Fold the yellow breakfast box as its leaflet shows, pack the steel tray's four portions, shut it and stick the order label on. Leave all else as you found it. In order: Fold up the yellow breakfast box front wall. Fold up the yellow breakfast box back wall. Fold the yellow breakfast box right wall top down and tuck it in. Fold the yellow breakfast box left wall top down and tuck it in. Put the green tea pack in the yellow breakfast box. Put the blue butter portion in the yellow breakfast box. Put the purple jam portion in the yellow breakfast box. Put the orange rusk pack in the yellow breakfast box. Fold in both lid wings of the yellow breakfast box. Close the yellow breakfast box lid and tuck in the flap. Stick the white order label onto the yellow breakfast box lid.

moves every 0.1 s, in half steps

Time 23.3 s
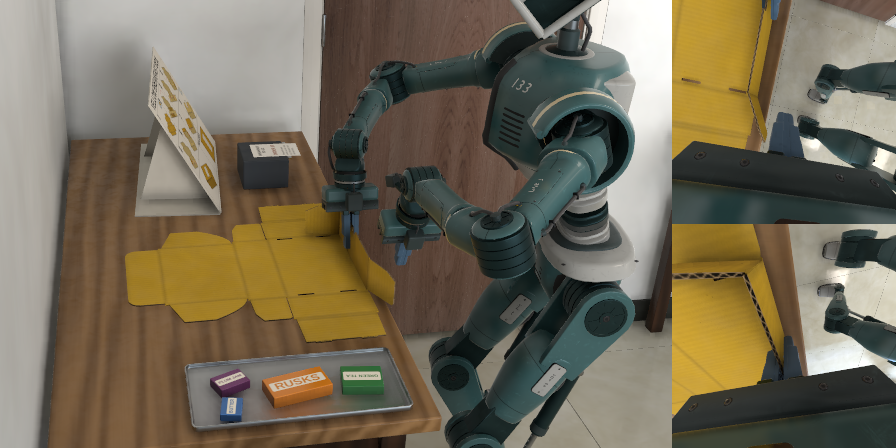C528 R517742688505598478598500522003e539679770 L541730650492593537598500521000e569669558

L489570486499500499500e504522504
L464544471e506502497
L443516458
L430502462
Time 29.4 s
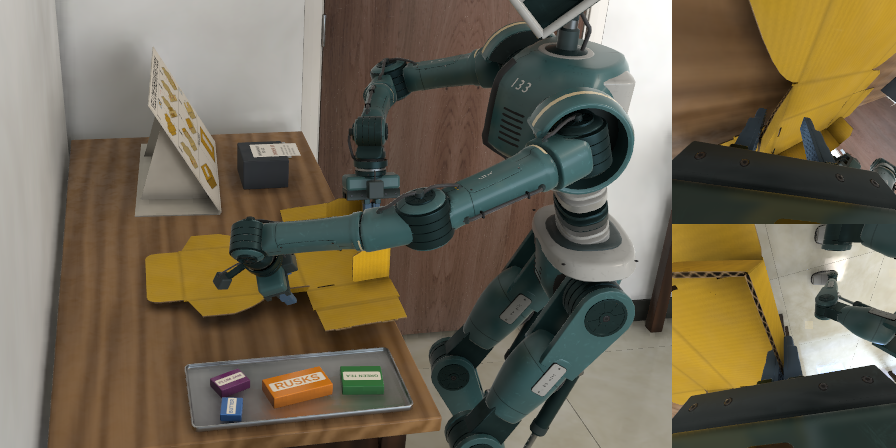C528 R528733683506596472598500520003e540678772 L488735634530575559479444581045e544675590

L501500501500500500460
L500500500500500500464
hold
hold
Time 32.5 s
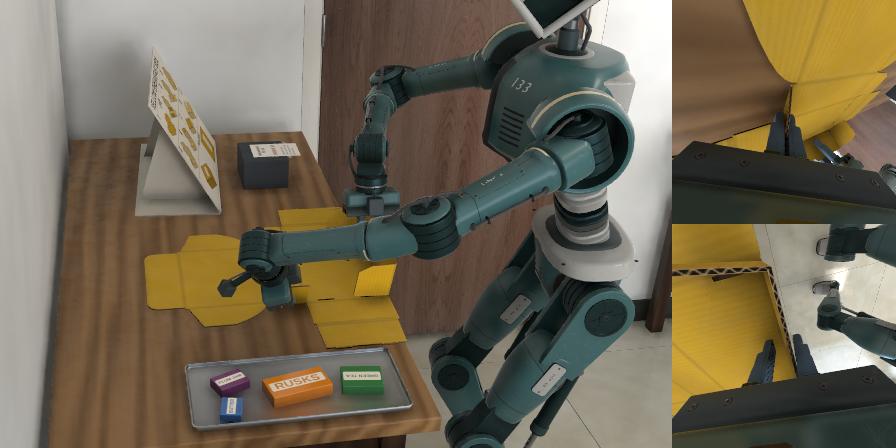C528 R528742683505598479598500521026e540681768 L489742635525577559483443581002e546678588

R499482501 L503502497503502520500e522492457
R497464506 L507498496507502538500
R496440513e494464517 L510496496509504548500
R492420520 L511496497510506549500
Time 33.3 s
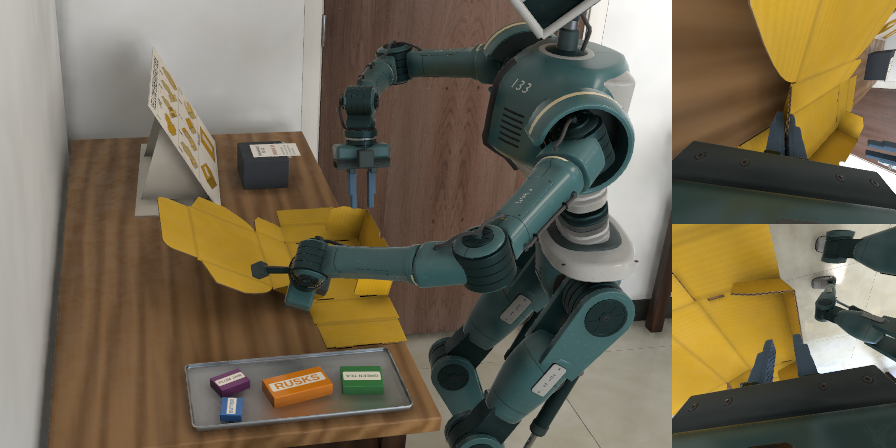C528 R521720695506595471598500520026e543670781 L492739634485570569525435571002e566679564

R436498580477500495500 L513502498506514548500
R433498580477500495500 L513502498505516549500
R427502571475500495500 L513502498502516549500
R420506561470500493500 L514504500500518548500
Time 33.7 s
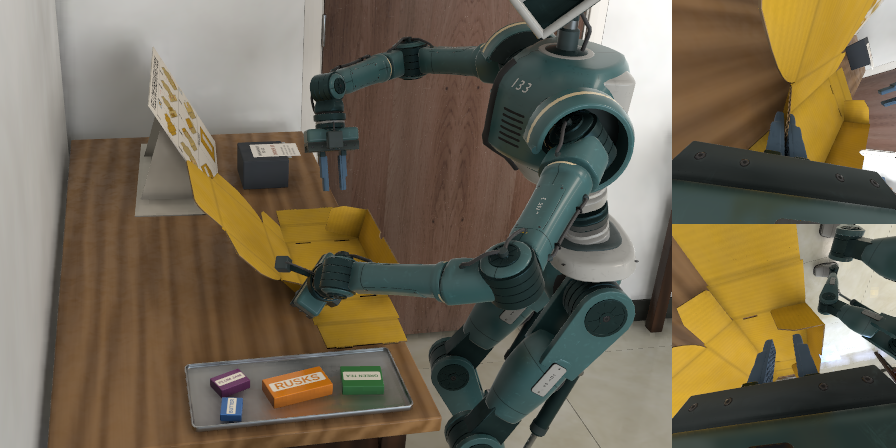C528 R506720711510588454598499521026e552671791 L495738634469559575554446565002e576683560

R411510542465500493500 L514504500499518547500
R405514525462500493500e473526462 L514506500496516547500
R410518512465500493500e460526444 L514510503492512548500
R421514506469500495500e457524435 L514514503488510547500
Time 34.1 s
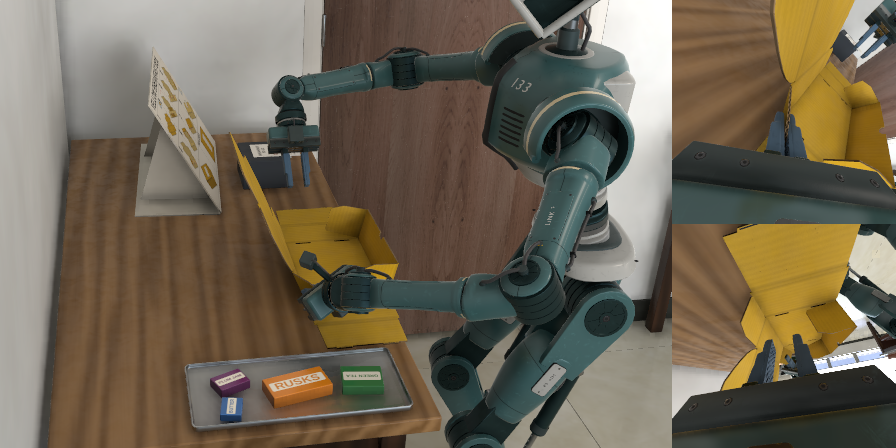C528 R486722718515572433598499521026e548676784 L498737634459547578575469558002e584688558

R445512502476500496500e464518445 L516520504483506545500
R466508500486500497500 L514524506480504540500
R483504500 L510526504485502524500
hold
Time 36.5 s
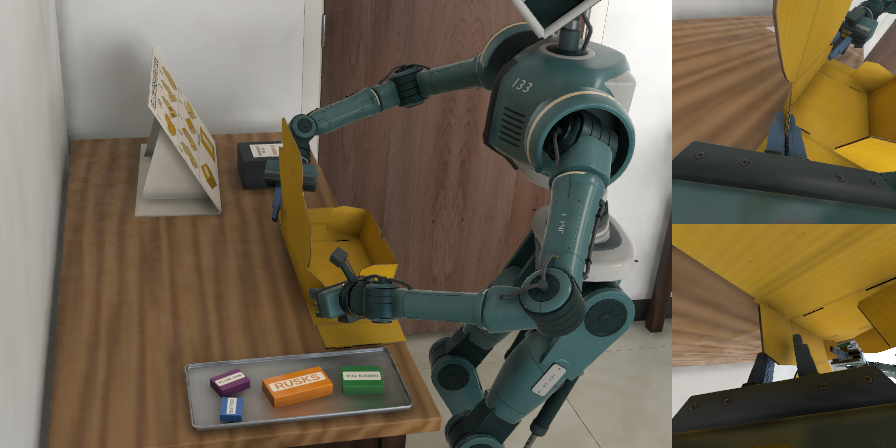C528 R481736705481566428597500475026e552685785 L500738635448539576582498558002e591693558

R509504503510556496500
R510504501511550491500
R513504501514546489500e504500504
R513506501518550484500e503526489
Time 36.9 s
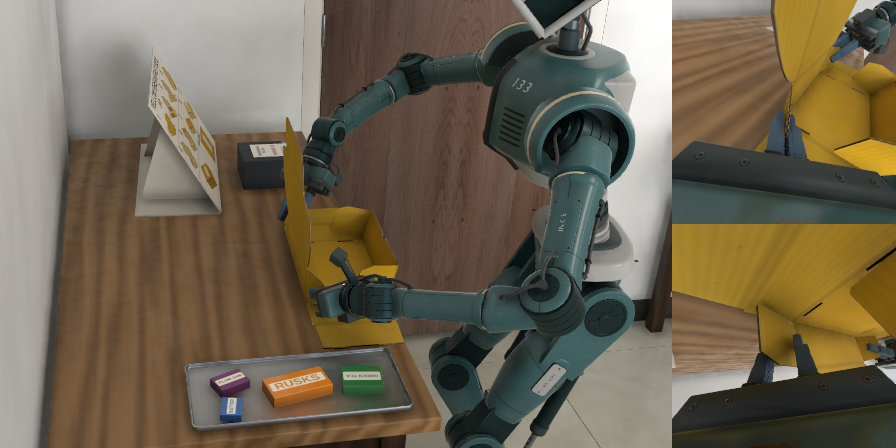C528 R484737705461574445581499441026e555680790 L500738635448539576582498558002e591693558

R511508503522558480500e488526475
R513506501522564477500e476522462
R516506501518568476500e469518455
R518506498511568477500
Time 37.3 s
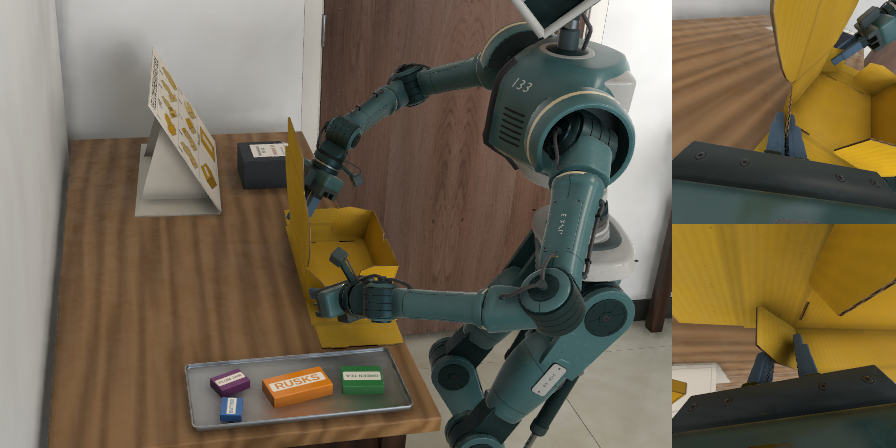C528 R488738705456586476547499412026e551685783 L500738635448539576582498558002e591693558

R520508494508570480500
R521508479506560486500
R521508459501542490500
R518506442500518494500
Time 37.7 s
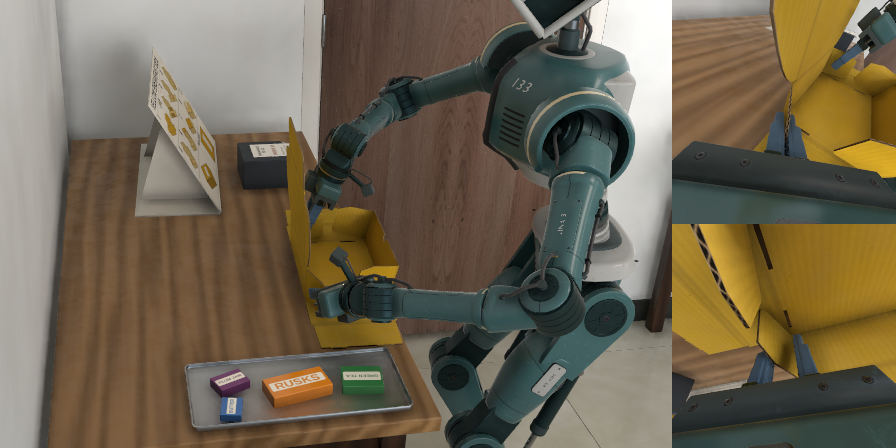C528 R493739701460592498506500400026e545690771 L500738635448539576582498558002e591693558

R514506432501498499500
R505508429500484500500
R497508435499476501500
R492510436496476501500
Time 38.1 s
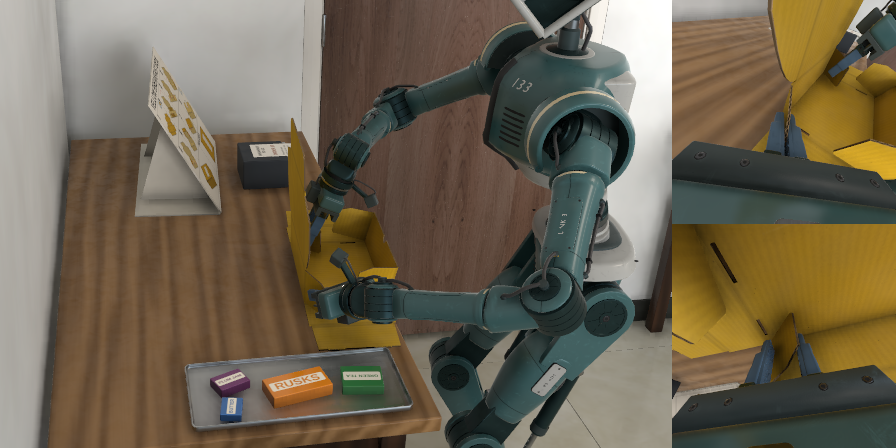C528 R494740691460592498509502400030e542692761 L500738634446539575581499559003e592692558

R491510443494478500500
R507508453491482497500e494498489
R534504466490484496492
R556486477489484492500
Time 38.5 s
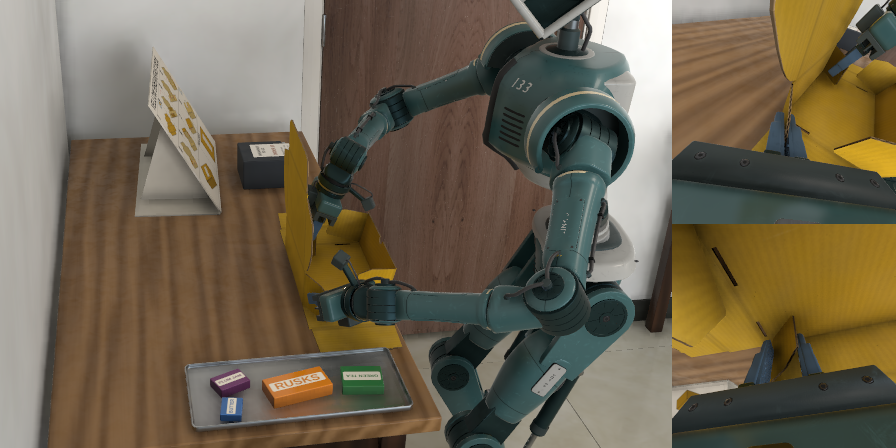C528 R492740687460592499514505401031e540691759 L500738631444540573579501561003e592691557

R565458488490486487500
R548426502490488485500e493462533
R523402517490492482500e488444535
R500416545484500476500
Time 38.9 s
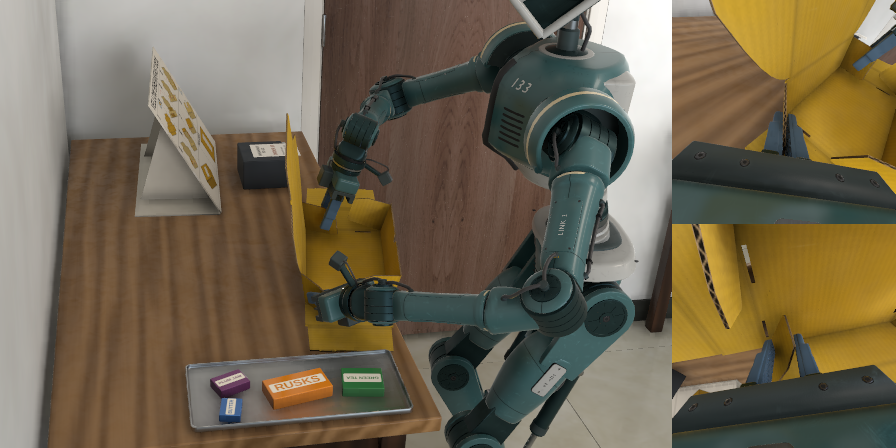C528 R503727691471596497516502401027e539685764 L500739633447539575580496559007e592693558

R485452578477510472500
R475484599476516470500
R475496594479518473500
R481498571483516480500
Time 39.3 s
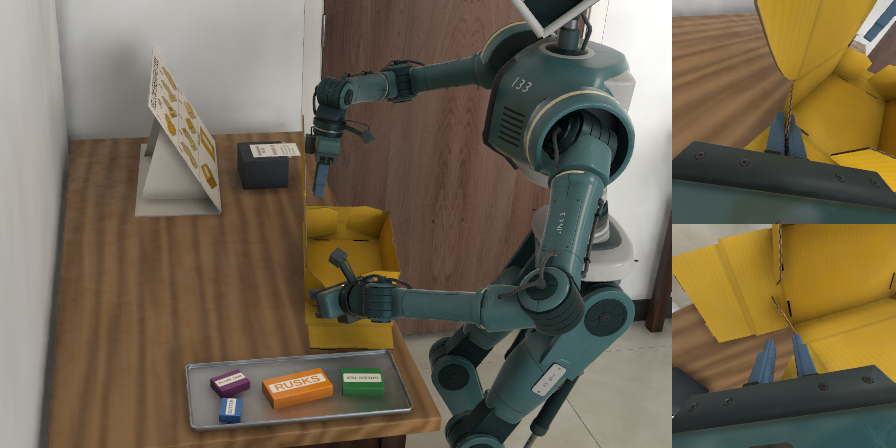C528 R499721709489598483504483401024e546681779 L500739635448540575581498558002e591692558

R488498547489510486500
R493500524493504493500
R496500510499502499500
hold
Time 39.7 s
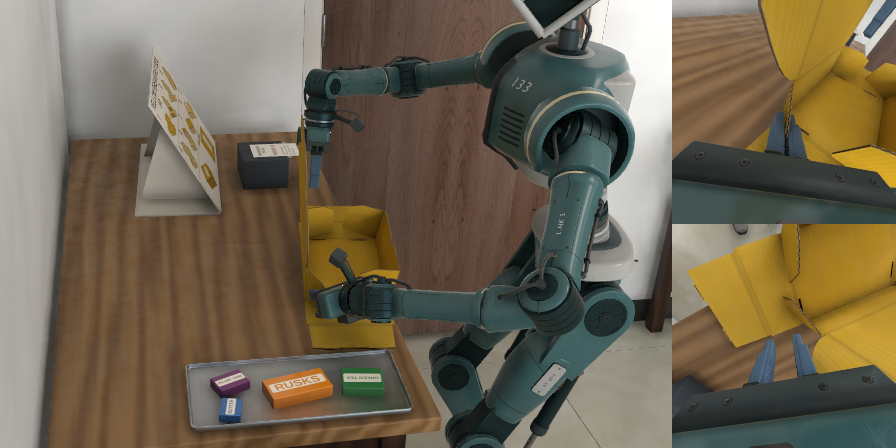C528 R497720716494597477498477403024e549681783 L500739635448540575582498558002e591692558

hold
R501502501499502499540 L500514500496500496500
R510502513497512494540 L499512501494500489500
R520502528497522489540 L499510501491500483500
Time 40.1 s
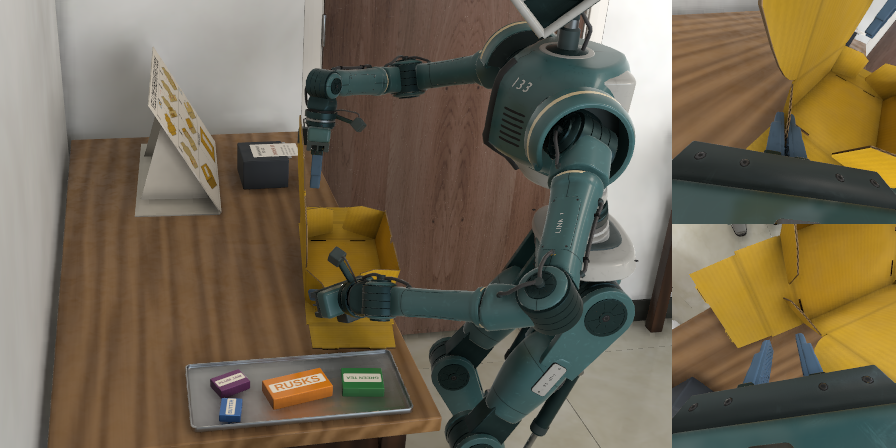C528 R498720717495597477494477403038e550681784 L500739635449542575582496558002e589691558

R531504545494538483540 L499510501491502480500
R543504556491550477540 L499510501493502482500
R551504565490556476540 L500508500498500487500
R553504566491558475540e567476560 L503506497504500496500
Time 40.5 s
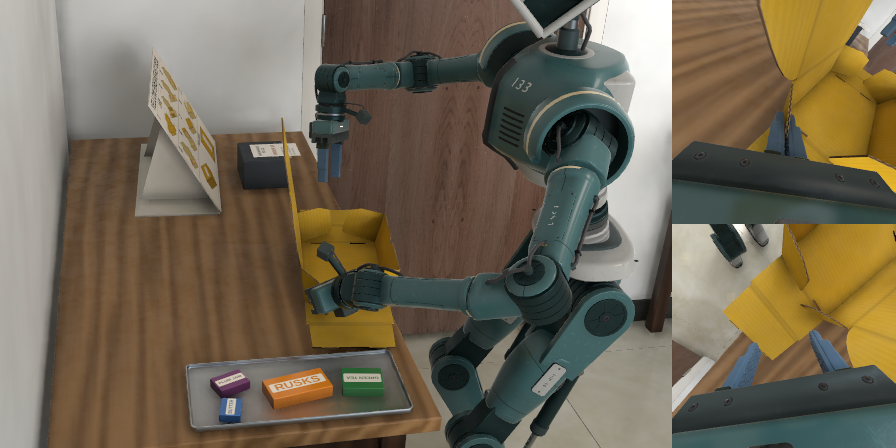C528 R507721728501596472459475413074e561680795 L499738635454549574581489558002e585687557

R551502568490558473536 L503502494510502499500
R550502566490558473500 L501498493513502498500
R551502565490558473500 L500494494514500500500
R550506563490558473500 L500492497517500503500
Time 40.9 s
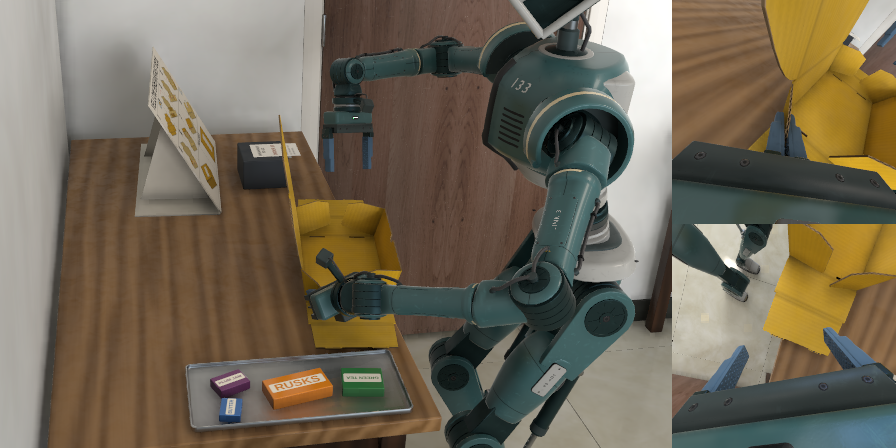C528 R516721741505593464425480437105e576672806 L499738634455544578581484556002e587690558

R549524556487556473500 L500492494517500503500
R544544544484552473500 L500492494516498501500
R534558525484542476500
R523562508487532482500 L500500500504500501500
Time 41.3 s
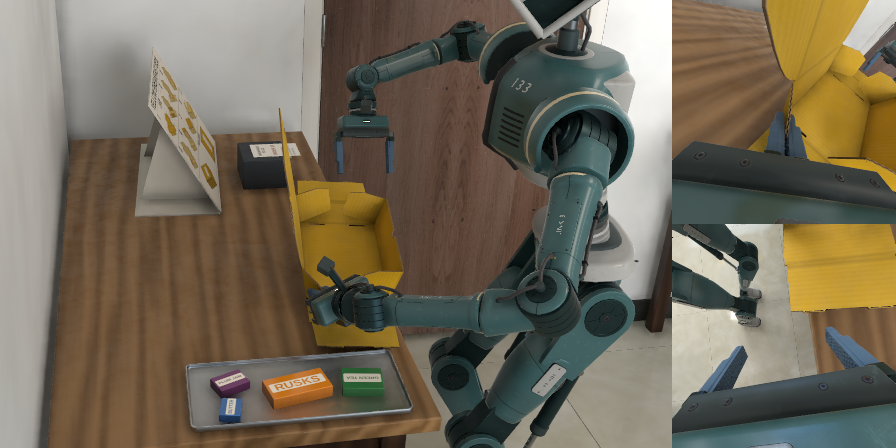C528 R526728752506588452404493474110e589665812 L500736633454535582581478555002e590694559

R516550501491520486500
R510530501494512492500
R504514499
hold
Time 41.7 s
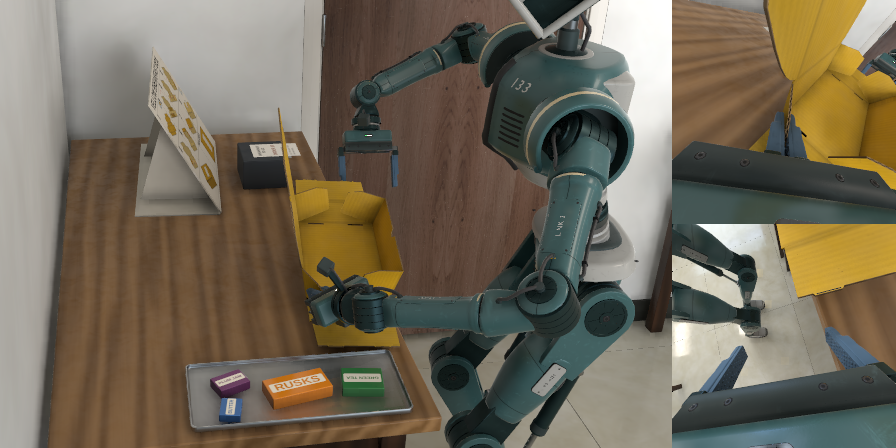C528 R529737753506584446401500488110e590666812 L499736633454534582581478554002e590694559

R500502500
hold
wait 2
R500498500 L500498503
R501498499
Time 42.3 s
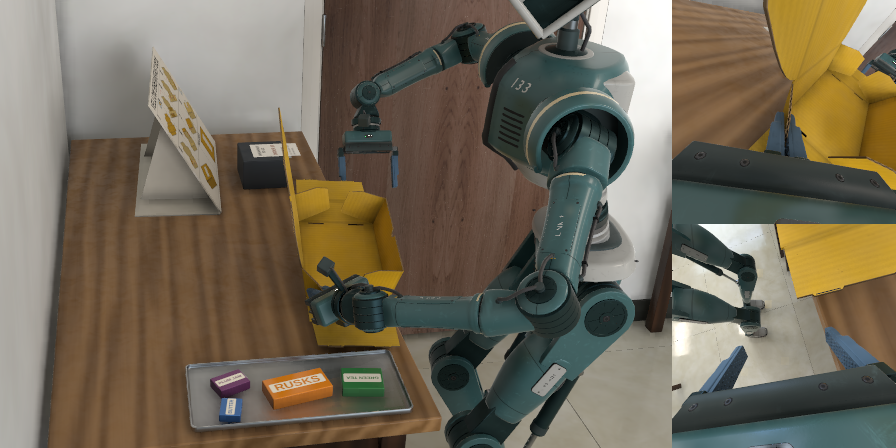C528 R529737753507584446401500488110e590666812 L499736633455534582581478554002e590694559

L500498500
hold
hold
hold
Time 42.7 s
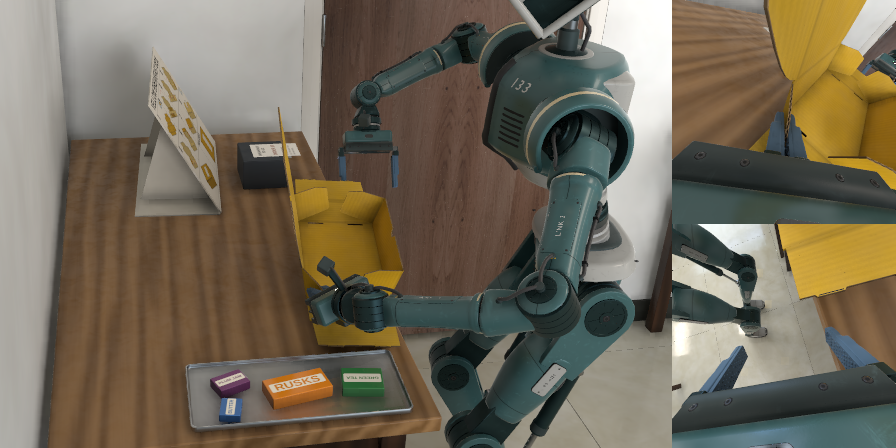C528 R529737753507584446401500488110e590666812 L499736633454534582581478554002e590694559

R504500482490502499500
R507500459480502497500
R508498435473502499500
R505492421470506502500
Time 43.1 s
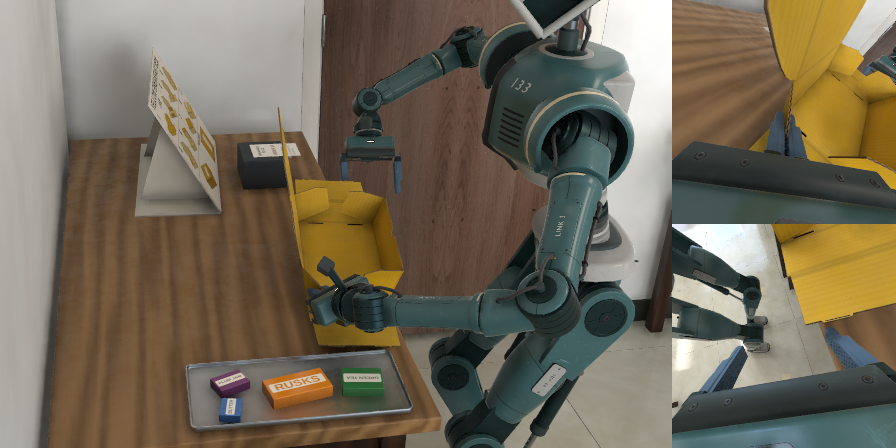C528 R530737742506575434401499490110e589668811 L499736633454534582581478554002e590694559

R497486418482510504500
R488480424496512507500 L500500500500500500500
R484476436509514508500 L499504504492500500500
R484474448516518507500 L499508507483500500500
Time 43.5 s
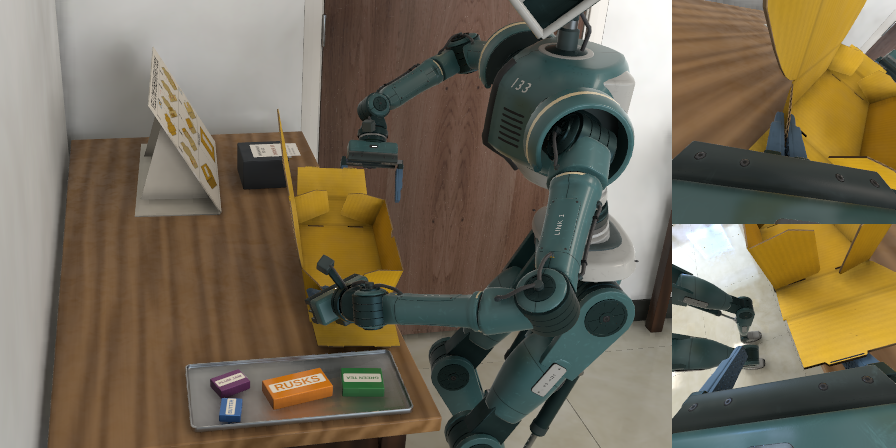C528 R528732727496574433400494500109e587672810 L499737633455538581581480555002e590693559

R486478463516516504500 L500508508480500500500
R488484475511510503500 L501510507480500500500
R494492489506506503500 L500512506479500499500
R499498496 L500512506479502499500e472466495
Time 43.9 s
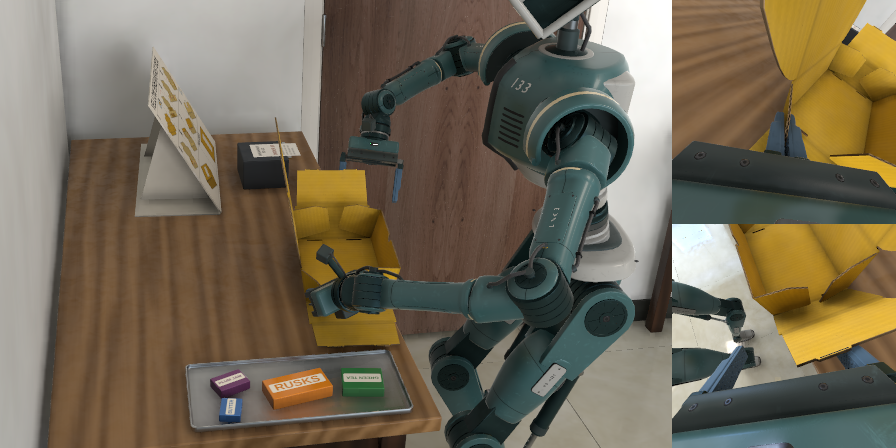C528 R526730723490578439401492507109e584673809 L499738635455549575581487557002e586688557

L500508503484502502500
hold
hold
R501496484507514499500 L503510500493502501500
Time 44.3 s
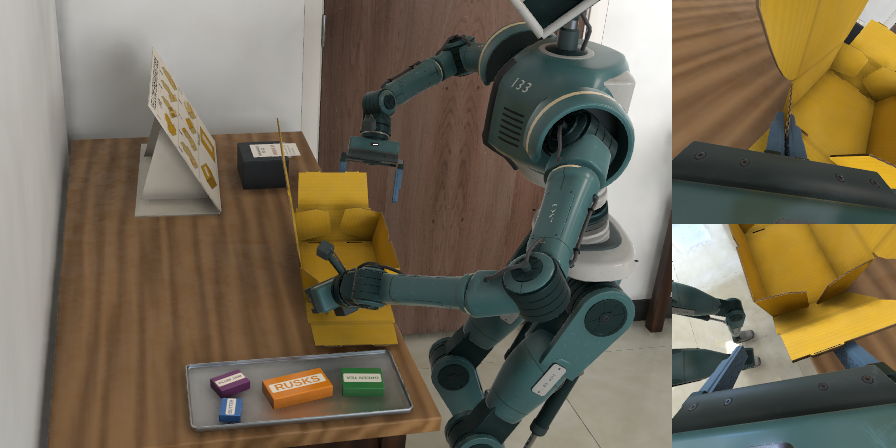C528 R526730722489578439401492507110e584673809 L499738635454550574581489558003e584685557

R504494470516526498500 L504510499493502504500
R503492469516524501500
R500494477511518503500 L504510499494502503500
R501496482509514503500
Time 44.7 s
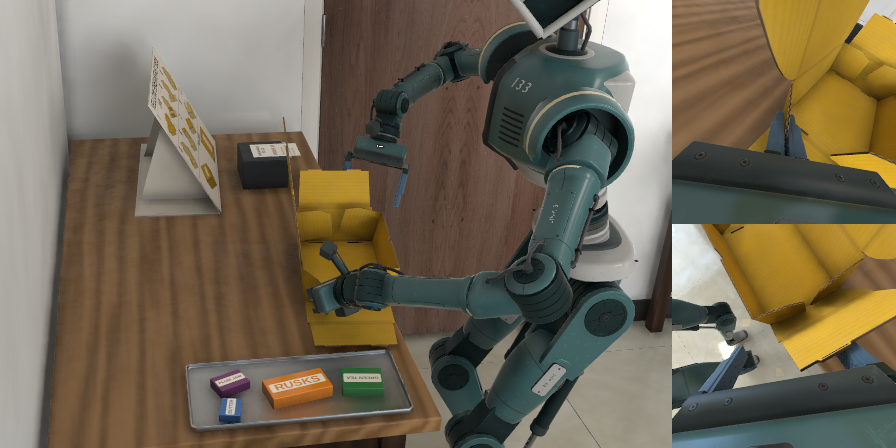C528 R527728717479584450403490524110e581676807 L499738636452549573581492558003e585686557

R501496482509512503500
R501496482510512501500e481532482 L503510497494502500500
R500496475510510504500e490572465
R498496476513510504500e508622438 L503510497494500503500
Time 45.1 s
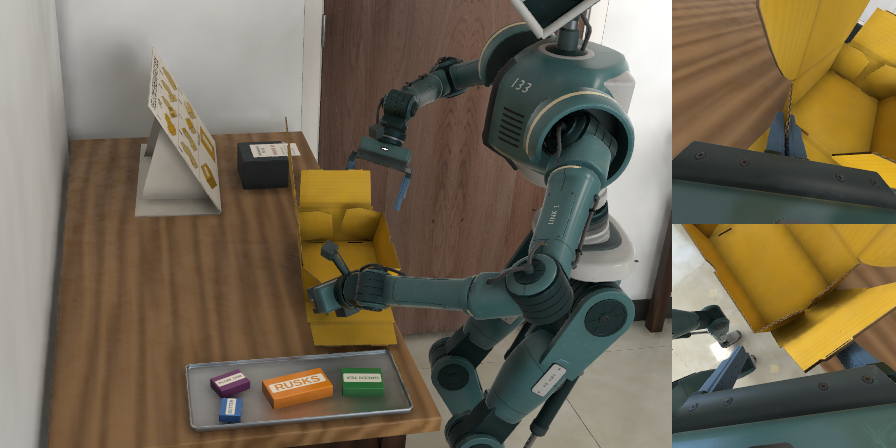C528 R527727712473587459406485531110e577685802 L499738636452548573581493558003e585686557

R497502472527510513500e494640404 L504512499493500504500
R493504462543506522500e465622379 L504512499494502506500
R490502459547494527500e451584382 L504512499494502506500
R488500469544484521500e455544411 L504512499493502504500
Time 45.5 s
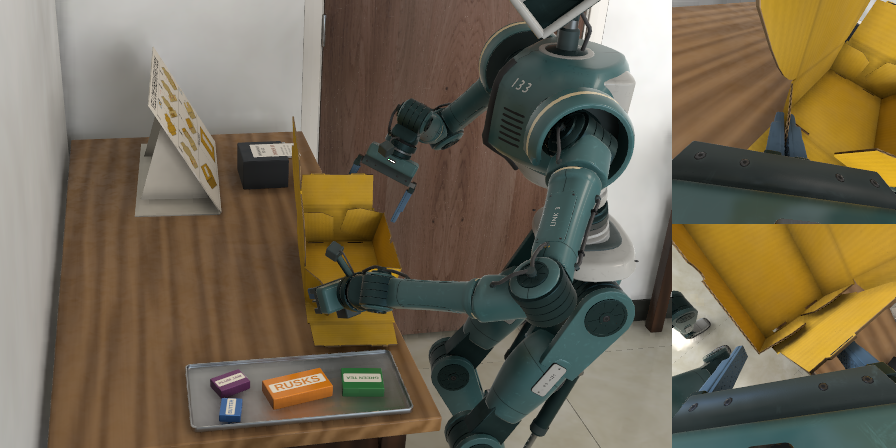C528 R526728705460590482410465527109e573709780 L500739636449546573581497558002e586687557

R493502484528488511500
R497500494511494506500 L501512499494502500500
R500502500501498501500
hold
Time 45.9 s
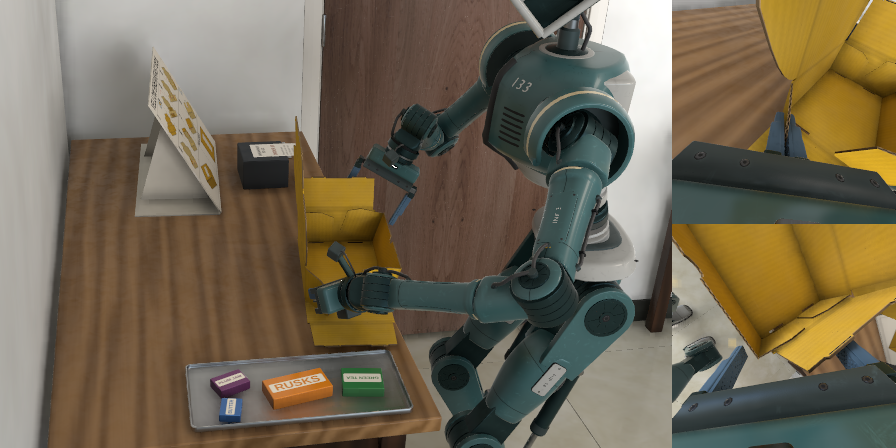C528 R526728703455589491411457517110e569711774 L500739636449546573582499558003e587688557

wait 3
R500504500
hold
hold
R499502499
hold
R497500497501498501463
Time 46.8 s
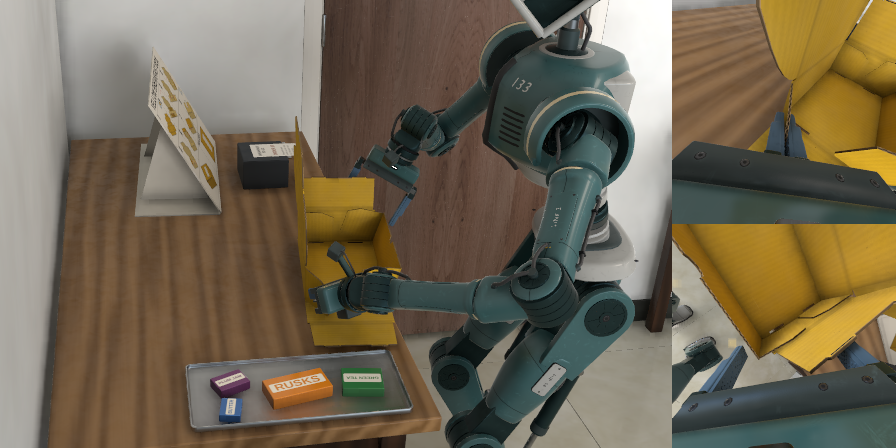C528 R526728703455589491411457517110e569711774 L500739636449546573582499558002e587688557

R490498496503498506500
R486496494504498510500
R486496494506498511500e496506487
R486496494507498513500e500512483
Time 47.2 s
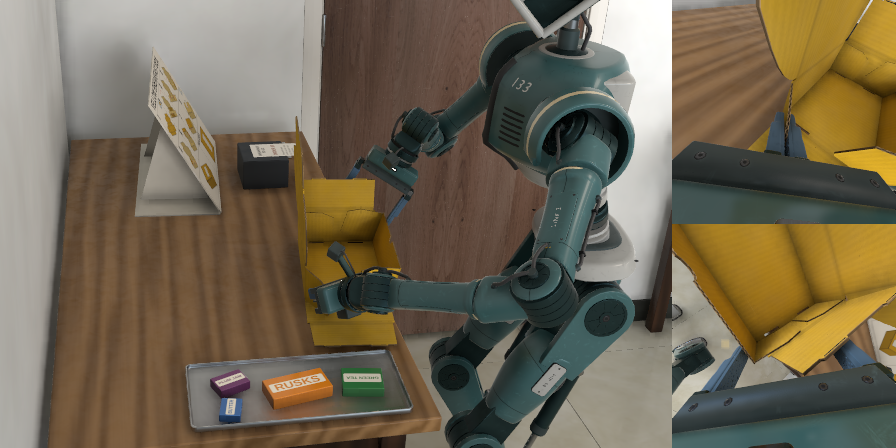C528 R523727702450586493414451515101e568712772 L500739636449546573582499558003e587688557

R486498492506498511500e503512483
R490500487509490508500e496506484
R497504477514480506500e486500483
R500512469514476503500e483498483
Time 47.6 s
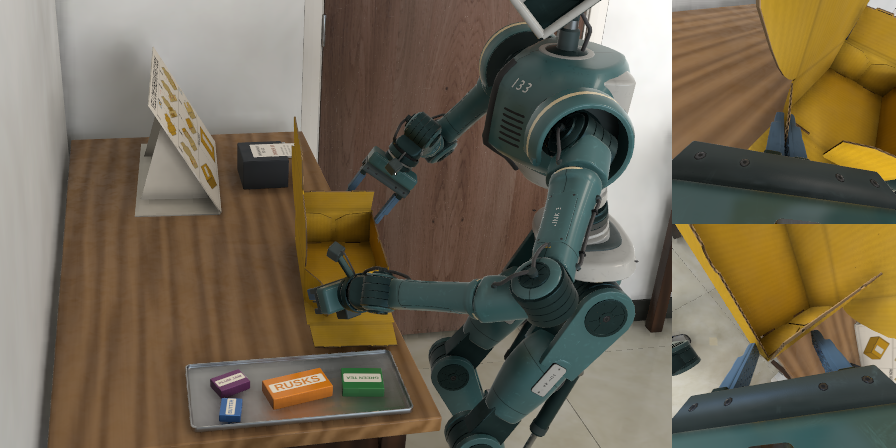C528 R522727701445584496416446508074e567713769 L500739635448546572581499559003e587687556

R501526467511480500500
R503536475508486494500
R503540480504492484500
R506534486503496469500
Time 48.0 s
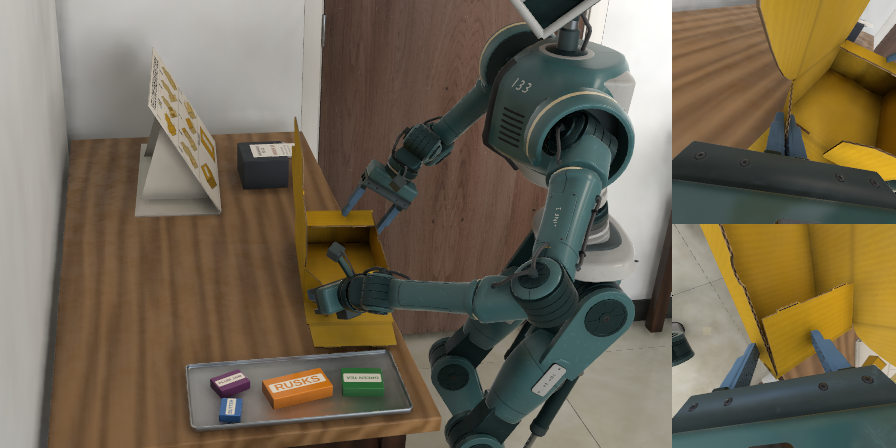C528 R522733695448585496415448493073e566714765 L500739635448546572581500559002e587687556

R508528486504498453500e474498466
R508528489504498453500e469490472
R504512496501498473500e480490489
hold
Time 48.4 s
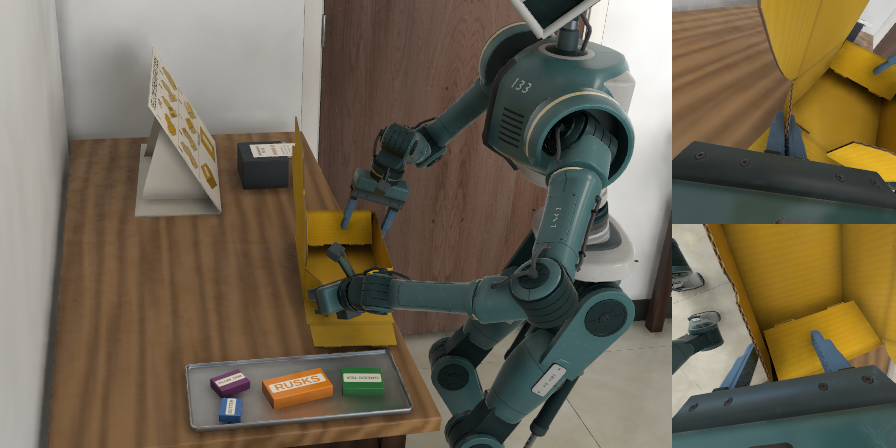C528 R523736693471596498405471491073e561713760 L500739635448546572581500558002e587687556

hold
hold
hold
R506500511506476483497
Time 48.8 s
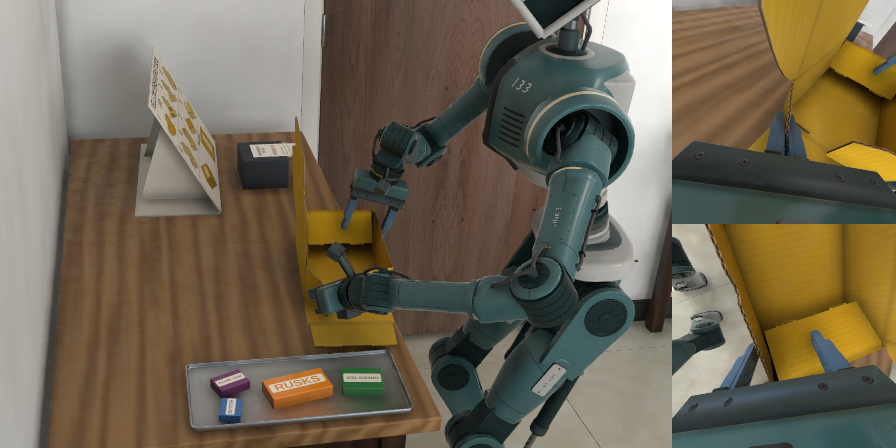C528 R524736693472596497404472491073e561713760 L500739635448546572581499558002e587687557

R510498518511450469500e468466519
R510498521512440467500e451442533 L503510500
R507498521511436474500e448426539
R504498521508434483500e454422541
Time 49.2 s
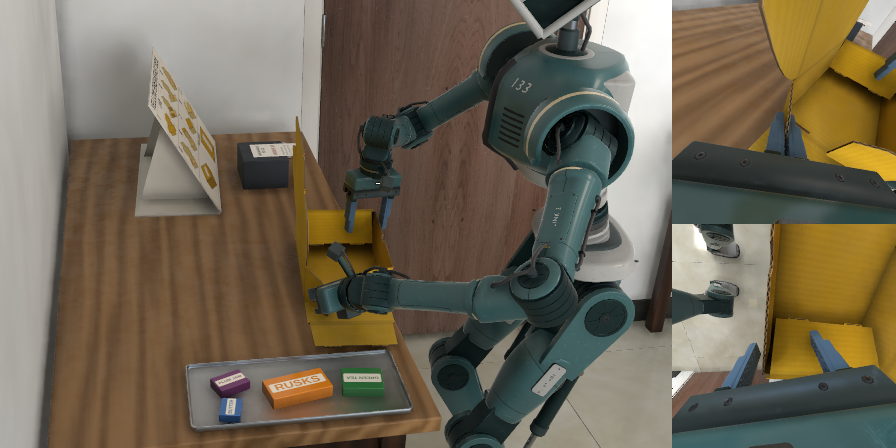C528 R525735696491600498411491456070e552702766 L500739635449546572581499558002e587687557

R500500523506432489500e468434536
R496502521504430490500e483456526
R490504518503430494500e490470516
R477506514501430496500
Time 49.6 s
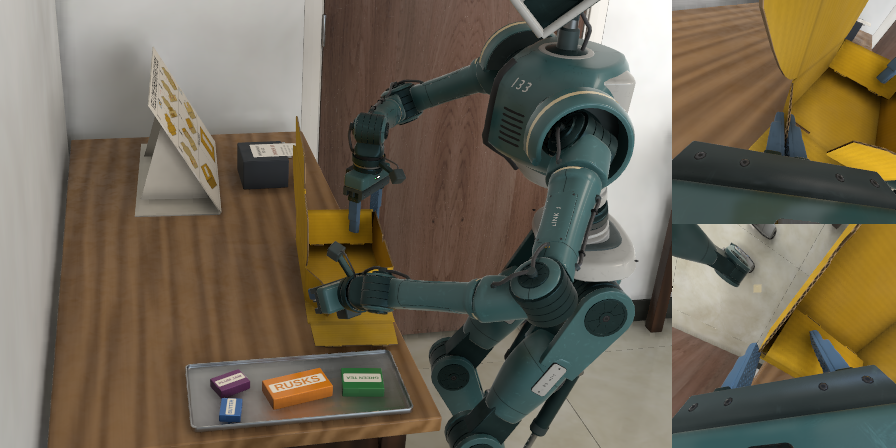C528 R524735700499600500449499414070e547691772 L500739636449546573582499558002e587687557

R465508507501430499500
R455510500500436500500
R450514493500444500500
R452516486500458500500
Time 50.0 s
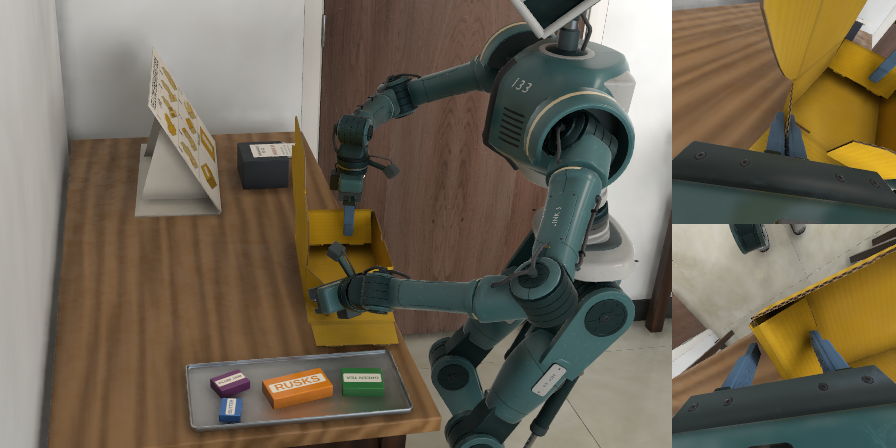C528 R516737701500600500495500400070e544688770 L500739636449546573582499558002e587687557

R456518482500470500500
R466524489501482501500
R477524497501492501500
R489516500
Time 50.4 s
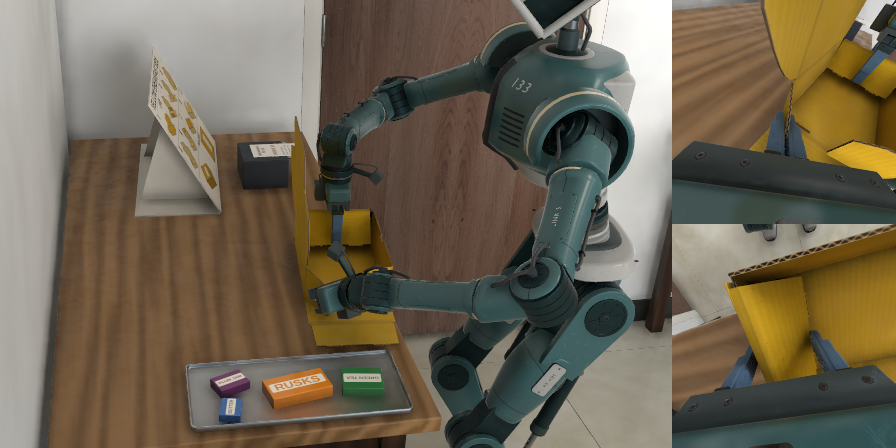C528 R508741698500600500510500401070e542688766 L500739636449546573582499558002e587687557

hold
hold
hold
R499502507500500500460
R499502513500500500460
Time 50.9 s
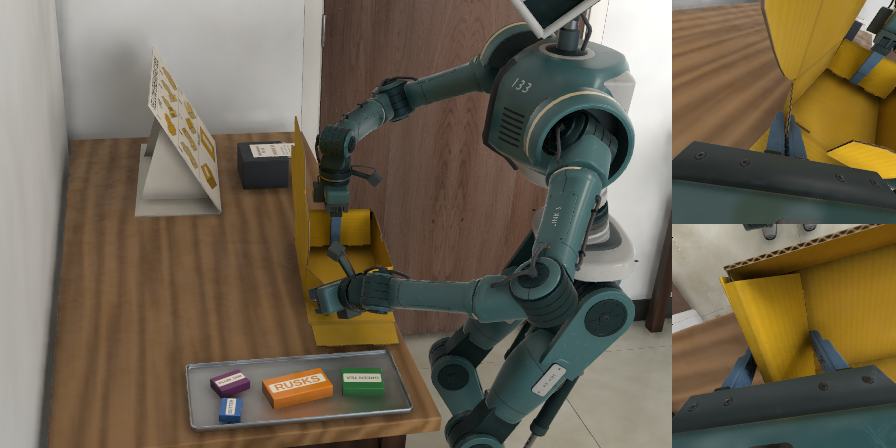C528 R508742699500600500511500401068e542688766 L500739636449546573582499558002e587687557

R499502516501500499460
R497500514501500499460
R497500511500500500460
R499500504500500500466
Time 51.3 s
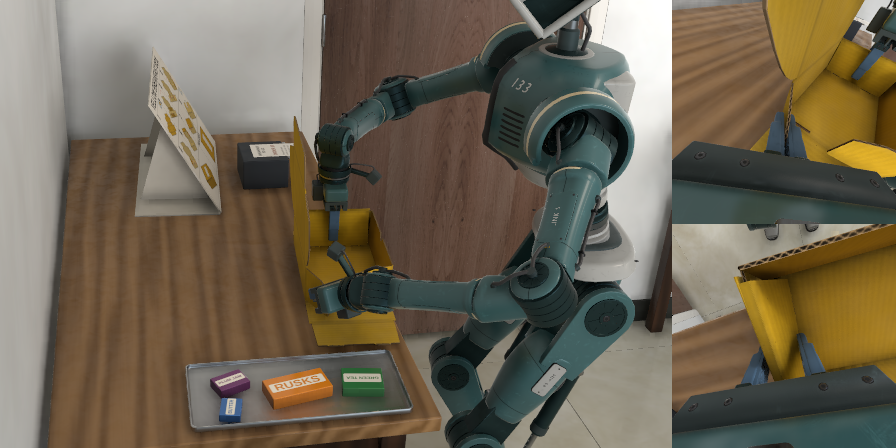C528 R508742701500600500511500401032e543688768 L500739636449546573582499558002e587687557

hold
hold
hold
R500502500
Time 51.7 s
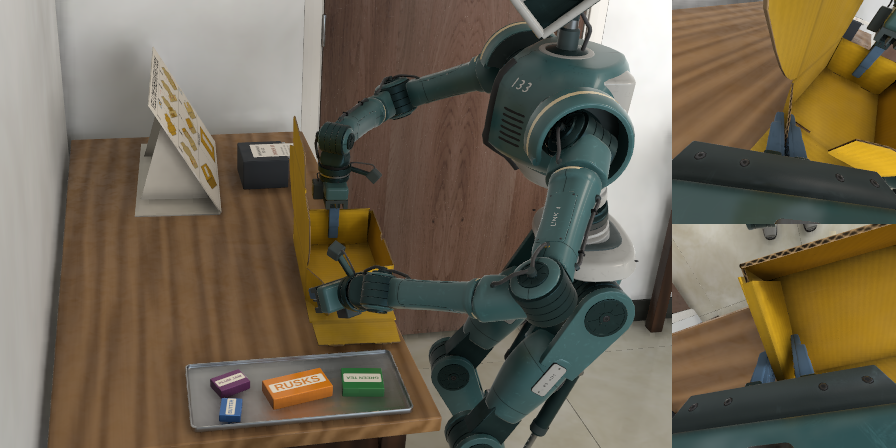C528 R508742702500600498511498401019e543688769 L500739636449546573582499557002e587687557

hold
R500504497
R500510494
R500516494
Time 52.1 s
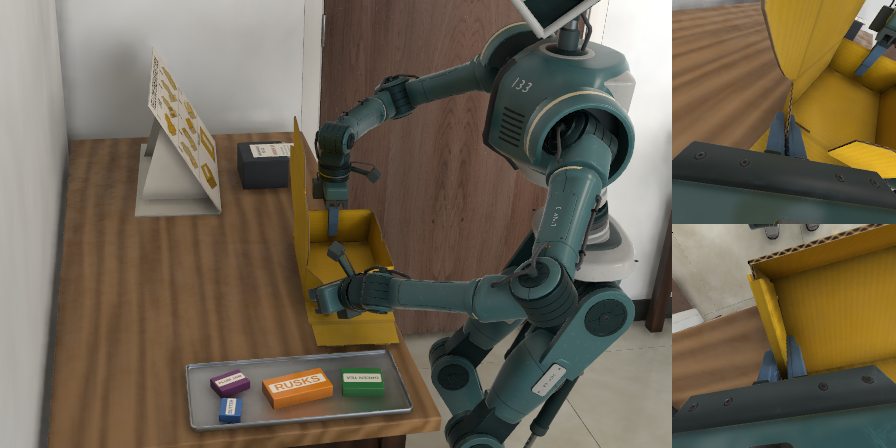C528 R508742702500600500511500401009e543687769 L500739635449546572581499558002e587687557

R500524494
R500530494500502500497
R500536494
R501538493
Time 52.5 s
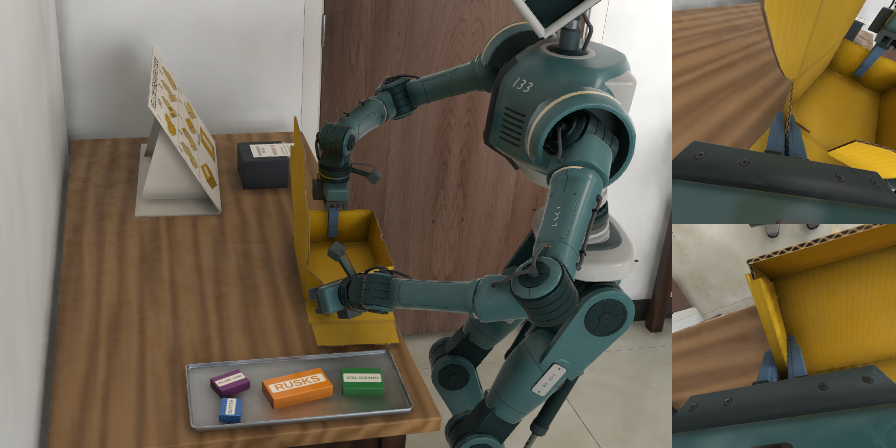C528 R507742702499600500511500401010e543688769 L500739635448546572581500558002e587687557

R503538494
hold
hold
hold
hold
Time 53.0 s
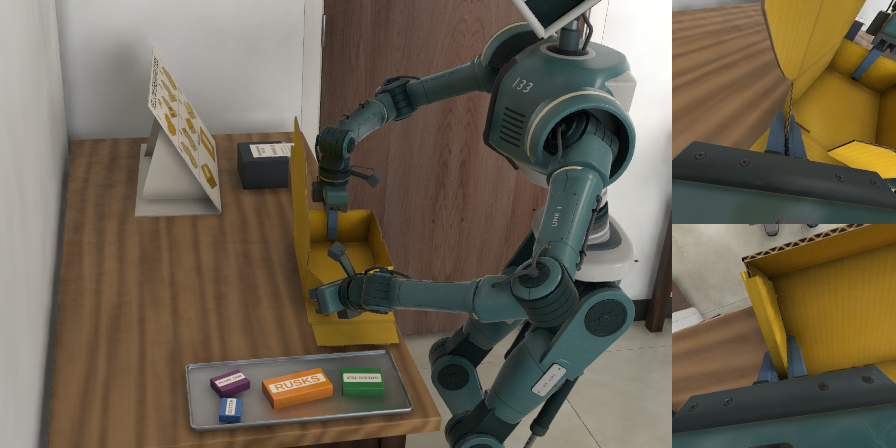C528 R507744702499600500511500401009e543688768 L500739635448546572581500558002e587687557

hold
L497502500500500500500
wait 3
R504522496 L497502500500500500528
R503518497 L499502499
R501514499 L508496489497502497500
